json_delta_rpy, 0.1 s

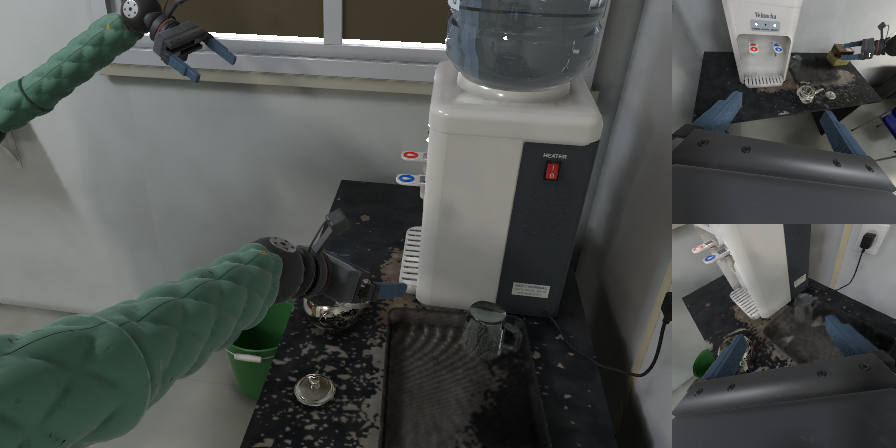R 795 -489 261, 87 11 -47, 17 -98 7, 110. L 835 128 421, 40 -80 -45, -91 -42 -5, 110. Camera 326 -1082 825, 48 70 -53, 82 -57 0

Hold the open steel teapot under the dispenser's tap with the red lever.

{"right": {"position": {"x": 7.8, "y": 16.9, "z": -12.8}, "rotation": {"roll": 0.5, "pitch": 0.3, "yaw": 1.3}}, "left": {"position": {"x": 0.0, "y": 0.1, "z": 0.0}}}
